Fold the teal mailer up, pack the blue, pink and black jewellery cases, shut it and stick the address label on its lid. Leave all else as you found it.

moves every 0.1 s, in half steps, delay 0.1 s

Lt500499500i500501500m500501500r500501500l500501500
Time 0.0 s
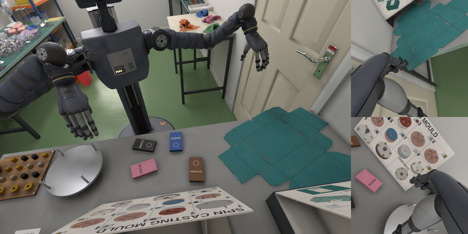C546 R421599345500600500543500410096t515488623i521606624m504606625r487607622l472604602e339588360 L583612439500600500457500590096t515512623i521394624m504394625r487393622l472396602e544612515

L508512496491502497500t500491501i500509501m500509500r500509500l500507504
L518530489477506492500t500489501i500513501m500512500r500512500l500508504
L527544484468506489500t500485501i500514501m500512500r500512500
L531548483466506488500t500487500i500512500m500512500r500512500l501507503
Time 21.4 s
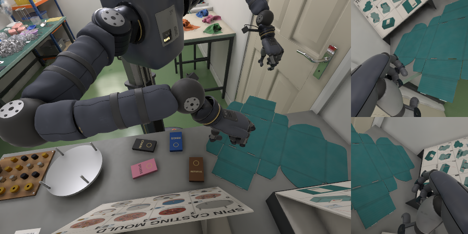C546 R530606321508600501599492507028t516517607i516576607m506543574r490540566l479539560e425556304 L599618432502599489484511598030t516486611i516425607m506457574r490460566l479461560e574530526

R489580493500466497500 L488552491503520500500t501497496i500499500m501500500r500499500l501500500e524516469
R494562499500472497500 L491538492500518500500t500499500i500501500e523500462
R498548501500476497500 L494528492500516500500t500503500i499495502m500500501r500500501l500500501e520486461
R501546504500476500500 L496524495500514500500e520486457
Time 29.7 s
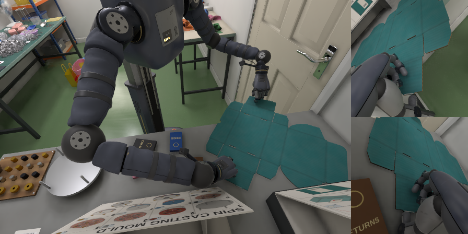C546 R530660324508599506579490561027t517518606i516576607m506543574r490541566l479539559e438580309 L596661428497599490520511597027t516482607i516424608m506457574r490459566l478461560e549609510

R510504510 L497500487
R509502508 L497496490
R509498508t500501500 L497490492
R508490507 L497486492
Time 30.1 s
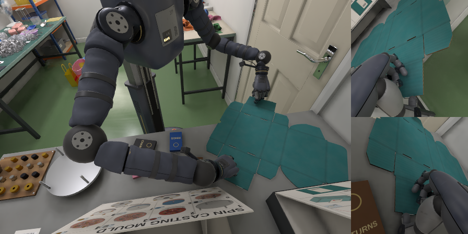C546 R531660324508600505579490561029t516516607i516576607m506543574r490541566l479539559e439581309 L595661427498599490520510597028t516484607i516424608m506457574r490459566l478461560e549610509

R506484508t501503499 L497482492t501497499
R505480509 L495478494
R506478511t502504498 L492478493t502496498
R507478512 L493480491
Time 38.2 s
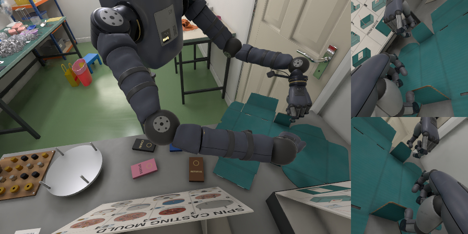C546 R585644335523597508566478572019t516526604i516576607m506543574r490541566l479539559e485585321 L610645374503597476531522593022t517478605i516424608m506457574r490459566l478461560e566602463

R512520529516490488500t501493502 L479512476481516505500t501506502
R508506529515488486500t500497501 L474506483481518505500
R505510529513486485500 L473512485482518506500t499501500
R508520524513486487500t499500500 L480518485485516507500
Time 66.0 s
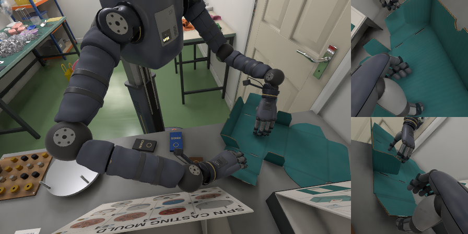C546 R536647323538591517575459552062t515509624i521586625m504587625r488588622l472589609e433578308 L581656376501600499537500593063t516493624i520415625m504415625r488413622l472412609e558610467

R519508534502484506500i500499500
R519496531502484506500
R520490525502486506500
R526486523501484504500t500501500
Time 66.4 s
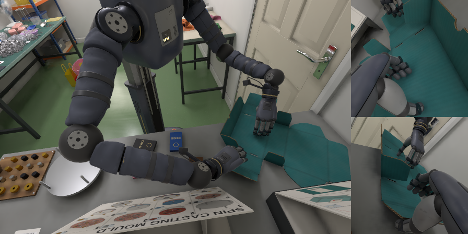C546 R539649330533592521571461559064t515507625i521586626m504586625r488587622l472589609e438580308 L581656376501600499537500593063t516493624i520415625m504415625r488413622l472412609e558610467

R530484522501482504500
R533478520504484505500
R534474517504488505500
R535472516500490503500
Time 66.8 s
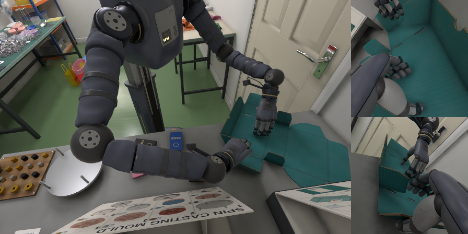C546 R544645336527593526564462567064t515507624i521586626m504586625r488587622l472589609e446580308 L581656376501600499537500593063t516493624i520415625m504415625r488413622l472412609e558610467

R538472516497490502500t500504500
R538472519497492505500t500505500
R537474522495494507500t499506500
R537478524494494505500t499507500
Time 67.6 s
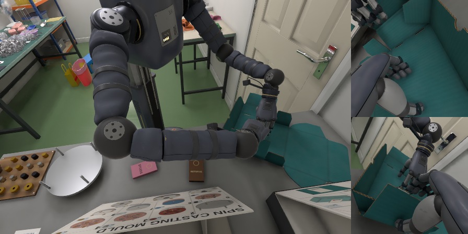C546 R557634346517596523558472576063t516508624i521586626m504586625r488587622l472589609e462574307 L581656376501600499537500593063t516493624i520415625m504415625r488413622l472412609e558610467

R529498541492494506500
R518490519497498502500t499503500
R500476490503502498500
R493462478506504495500
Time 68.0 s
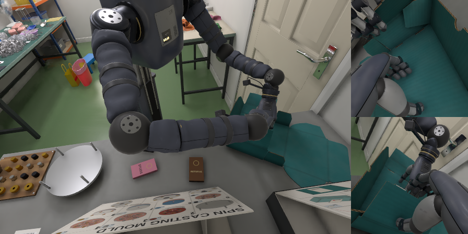C546 R562632354513597518556477580061t515510624i521586626m504586625r488587622l472589609e470572308 L581656376501600499537500593063t516493624i521414625m504414625r488413622l472412609e558610467

R495458484506504498500t500501500e480478488
R501456489501504502500t499500500 L500524510501500502500
R504456492495504507500t500499500 L502512509501498502500
R503456495491502507500 L501494507501496502500
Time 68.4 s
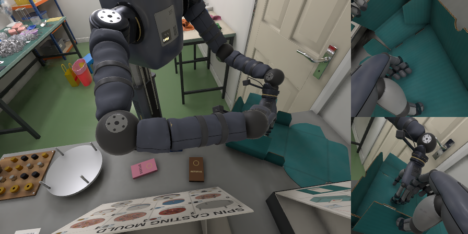C546 R560622350516597520558474577060t514510624i521586626m504586625r488587622l472589609e465568305 L581655376501600500537500593063t515492624i520414625m504414625r488413622l472412609e558610468

R500456497491502507500t501498500 L502474506501494502500
R499470498492502506500 L502438506t500501500i500499500
R499488498 L503410510i500499500
Rt500499500 L506428508
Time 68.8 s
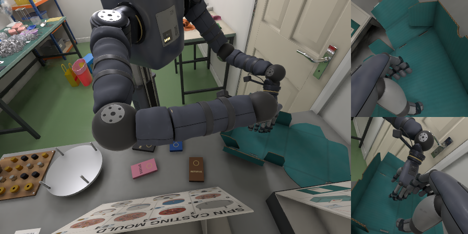C546 R560613349511598514561483578062t515509624i521586626m504586625r488587622l472589609e466561303 L581649377500600500534500594062t515492624i521415625m504414625r488413622l472412609e560609470

hold
hold
hold
hold
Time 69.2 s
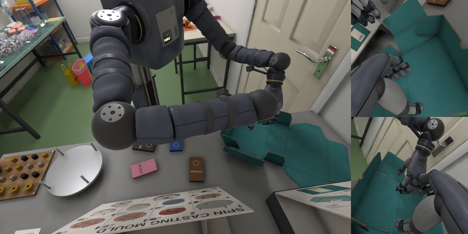C546 R560613349510599513561483578063t515508624i521586626m504586625r488587622l472589609e467561303 L582640378500600500534500594063t515492624i521414625m504414625r488413622l472412609e562607470

R497498502 L519464505500502503500
R495498504 L543434510502506506500
R497498502 L573446512505510509500
L593474509507514512500
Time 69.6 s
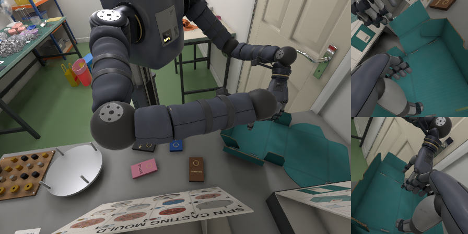C546 R559613349511599513561483578063t515508624i521586626m504586625r488587622l472589609e466561303 L586632379498600501536500593063t515492624i521414625m504414625r488413622l472412609e566603469

L597484508507514512500
L592486507506514511500
L561490506503508508500
L524494504
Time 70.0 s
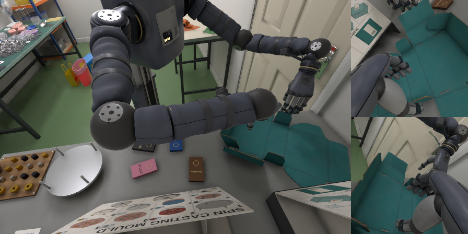C546 R559613349510599513561483578063t515508624i521586626m504586625r488587622l472589609e466561303 L607628381489599506546499589063t515492624i521414625m504414625r488413622l472412609e576589457

L502500503500500500500
hold
hold
hold
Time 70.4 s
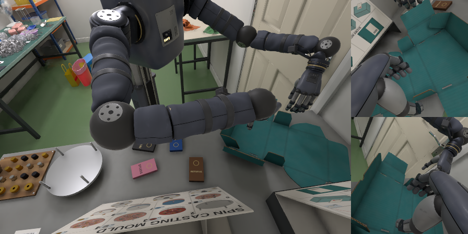C546 R559613349511599513561483578063t515508624i521586626m504586625r488587622l472589609e466561303 L610627382488599507547500588063t515492624i521414625m504414625r488413622l472412609e577586455

R498500501
R497498502 L500504500
R496498501
hold
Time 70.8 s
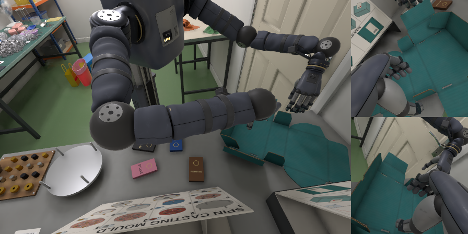C546 R559613350510599513561483578063t515508624i521586626m504586625r488587622l472589609e466561303 L610627382488599507547500588063t515492624i521414625m504414625r488413622l472412609e577586455

hold
hold
Re500514503
R500500503e495532507
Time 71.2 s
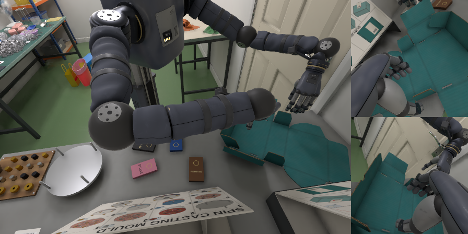C546 R559612349511599513561483578063t515508624i521586626m504586625r488587622l472589609e465561303 L610627382488599507547500588063t515492624i521414625m504414625r488413622l472412609e577586455

Re496546511
Re494548512
Re497548515
Re499550518
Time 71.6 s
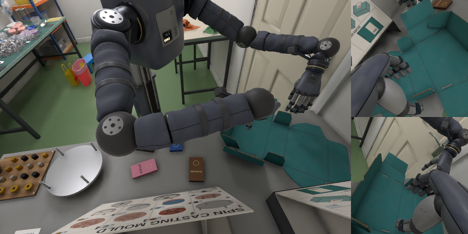C546 R559612350511599513561483578063t515508624i521586626m504586625r488587622l472589609e465569305 L610627382488599507547500588063t515492624i521414625m504414625r488413622l472412609e577586455

Re500550520
Re503550523 L500500500
Re504552528
Re506552531
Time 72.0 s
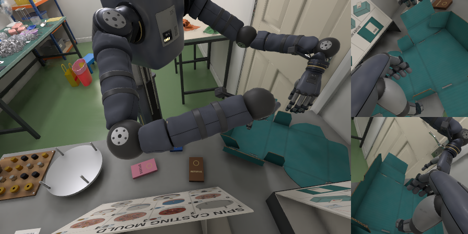C546 R559612350511598514561483578063t515508624i521586626m504586625r488587622l472589609e465581310 L610627382488599507547500588063t515492624i521414625m504414625r488413622l472412609e577586455

Re509552534
R500500500500500500500e509540528
Re504520515
hold
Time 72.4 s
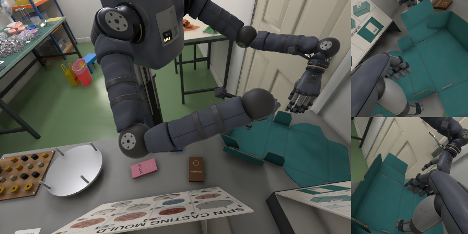C546 R559612350511598514561482577063t515508624i521586626m504586625r488587622l472589609e466591317 L610627382488599507547500588063t515492624i521414625m504414625r488413622l472412609e577586455

hold
R523530530494502505500 L500506500t500495500i500506500m500505500r500505500l500505500
R544558560486504511500 L500510500t500488500i500512500m500512500r500512500l500512500
R550570567484506512500 L503514500r500512500
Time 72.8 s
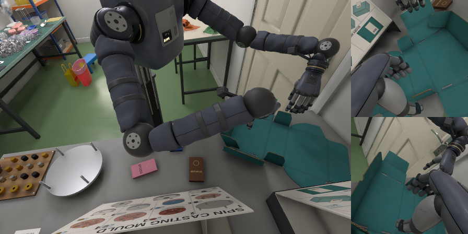C546 R562617354508599511562487577063t515508624i521586626m504586625r488587622l472589609e469593318 L610628381488599507547500588059t515490624i521417625m504417625r488415622l472415610e577586455

R548572561486506511500 L503512500t500493499i500503500m500501500r500506500l500504500
R534578547491502507500 L500510500t500499500i500502500m500502500r500502500l500502500
R520584532494502502500 L497510500t500497500i500502500r500501500
R510588520 L497512500t501487498i500509499m500506499
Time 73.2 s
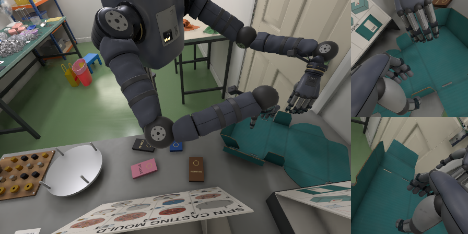C546 R571634365500600501565499576063t515508624i521586626m504586625r488587622l472589609e481597327 L610631382488599507547500588043t515482624i521424625m504424625r488424622l472423609e576586454

R507584512 L499512498t500498500i500501500m500501500
R503574508500500500500 L500512497t500502500
R502560503 L502512499m500499501
R501544502 L500510500
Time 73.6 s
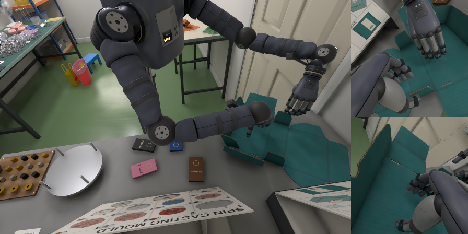C546 R572652368500600501565499576063t515508624i521586626m504586625r488587622l472589609e481602333 L610634381488599507547500588037t515478624i521427625m504426625r488425622l472424609e576587454

R498532501 L499510498
R498528501 L499512498
R497534500 L500512500
R495536497i500501500
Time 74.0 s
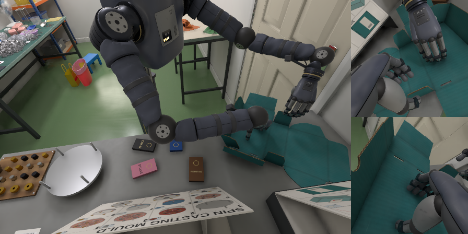C546 R573656368501600500565499576064t515506624i521585625m504585625r488587622l472589609e482604335 L609636381488599507547500588039t515480624i521426625m504426625r488425622l472424609e575587453

Ri500502500 L506506498
Rt500503501m500502501
Rt500504501i500503500
hold
Rt500505501m499503501
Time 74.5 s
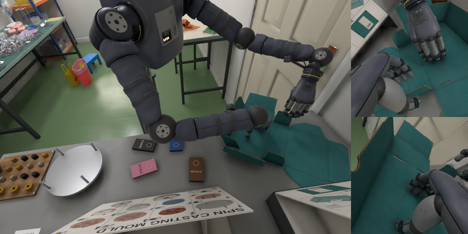C546 R573656368501600500565499576064t515506624i521585625m504585625r488587622l472589609e482604335 L609636382488599507547500588039t515480624i521426625m504426625r488425622l472424609e575587453

R495536497i500503500 L506504495
L511504494
Rt500505501m499503501
Rt500506501i500504501
Rt500506500i500504500m499504501
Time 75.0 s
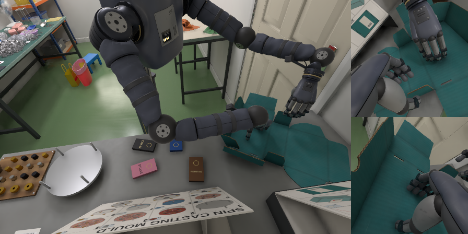C546 R573656368501600500565500576064t515506625i521585625m504585625r488587622l472589609e482604335 L610636381488599507547500588039t515480624i521426625m504426625r488425622l472424609e575586452

hold
R495536497501500502500t500504500i500499500m499500500 L505506496t500495500i500504500m500505500r500505500l501505500
Rt500508500i500496500m500498500 L505514496
Rt500509500 L506522498i500504500m500505500r500505500
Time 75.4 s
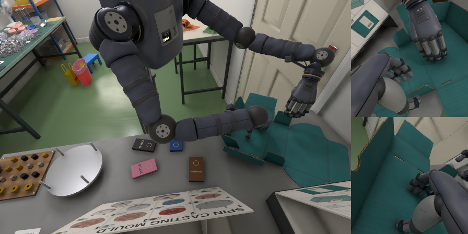C546 R573656368501600500565499576064t515507624i521585625m504586625r488587622l472589609e482604335 L610636381488599507547500588037t515479624i521427625m504427625r488426622l472425609e575586452

R495536497t500507500i500497500 L504526499t500496500i500504500m500505500r500505500l500504500
Rt500506500i500498500 L503526498i500504500m500505500r500505500l500505500
Rt500505500i500499500m500500501 L503524498t500497500i500504500m500505500r500505500
Rt500504500 L506524498t500497500i500504500m500505500r500505500l500505500
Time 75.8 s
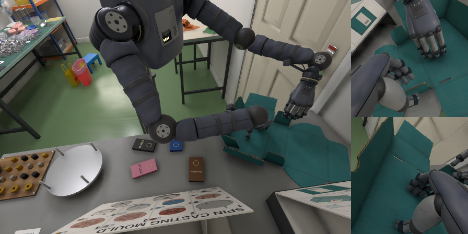C546 R573656368501600500565499576064t516505624i521584625m504585625r488587622l472589609e482604336 L610641381488599507547500588026t515474624i521433625m504434625r488433622l473431609e575587451

Ri499500500m500501500 L506524498t500496500i500504500m500505500r500505500l500505500
L506522498t500496500i500505500m500505500r500505500l500505500
Rt499504501 L503516498t500496500i500505500m500505500r500505500l500505500
Ri500501501 Lt500496500i500505500m500505500r500505500l500506500
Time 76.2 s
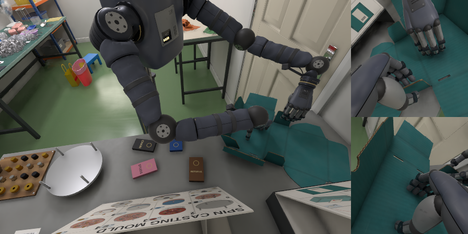C546 R573656369501600500565499576065t515505624i521584625m504585625r488587622l472589609e482604336 L610645382488599507547500588016t515470624i521437625m504440626r488439622l473437609e574587449

Rt500503501 Lt500496500i500505500m500506500r500505500l500506500
Lt500496500i500505500m500506500r500505500l500506500
Lt500496500i500505500m500505500r500505500l500505500
Lt499496500i500505500
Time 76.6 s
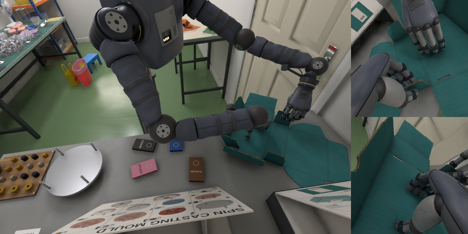C546 R573656369501600500565499576065t516505624i521584625m504585625r488587622l472589609e482604336 L610646381488599507547500588005t516465624i521444625m504447626r488445622l472444610e574587449

Lt500499499i500501499r500505500l500505500
L504504499500502497500t501491497i499503498m500503498r500502499
L498500501493500488500t502484494i499506497m500505497r500503498
L491496505487500477500t502479493i499508497m501506497r500504498
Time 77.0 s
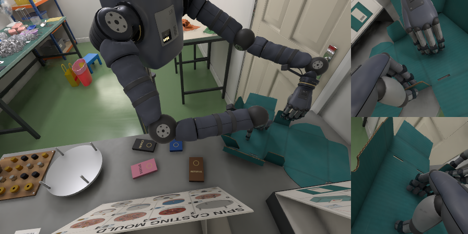C546 R573656368501600500565499576065t516505624i522584625m504585625r488587622l472589609e482604336 L610646382489599507548499588002t515465624i521448624m504448626r487449623l472450610e574587450

L486494511483500472500t502482493r501504498
Ri499501500 L483496511482500471500t502482493i500507497m501508496
L480498510482500471500r501506498
L480500510482498471500r501505498
